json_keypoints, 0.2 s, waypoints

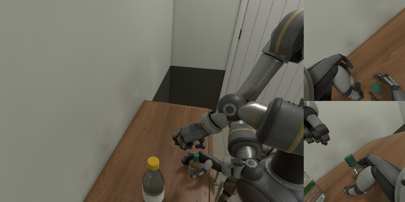R 609 -133 46, 93 -19 -32, -18 -98 6, 52, tips 13 7 105, 18 72 106, 3 72 105, -10 72 102, -23 73 91. L 622 -137 152, -1 0 -100, -77 64 1, 27, tips 13 -12 91, 13 -66 91, 5 -37 63, -8 -34 55, -18 -33 51. Camera 922 158 581, -42 -74 -52, -87 49 -1
{"right": {"points": [497.4, -110.5, 84.4, 615.4, -98.1, 44.3, 602.5, -168.5, 48.7], "thumb": [12.8, 7.2, 104.8], "index": [18.0, 71.5, 105.7], "middle": [3.3, 71.7, 105.4], "ring": [-10.4, 71.9, 102.3], "little": [-22.8, 73.4, 91.4]}, "left": {"points": [622.4, -137.9, 272.3, 603.7, -122.2, 152.4, 639.9, -152.6, 152.1], "thumb": [12.7, -11.7, 90.8], "index": [13.2, -66.4, 91.2], "middle": [5.1, -36.7, 63.0], "ring": [-8.4, -33.9, 55.1], "little": [-18.2, -32.9, 50.6]}}

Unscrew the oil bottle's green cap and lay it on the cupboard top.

{"right": {"points": [468.2, -109.4, 69.1, 590.7, -94.8, 47.3, 577.9, -165.9, 47.2], "thumb": [12.1, 6.0, 103.6], "index": [17.9, 71.3, 105.7], "middle": [2.6, 71.9, 105.4], "ring": [-10.1, 71.8, 101.7], "little": [-22.8, 74.1, 91.8]}, "left": {"points": [595.3, -130.5, 251.7, 577.1, -114.9, 131.8, 613.5, -145.0, 131.7], "thumb": [12.6, -11.5, 90.8], "index": [12.8, -66.2, 91.2], "middle": [5.1, -36.4, 63.2], "ring": [-8.4, -33.9, 54.9], "little": [-17.2, -32.5, 49.9]}}
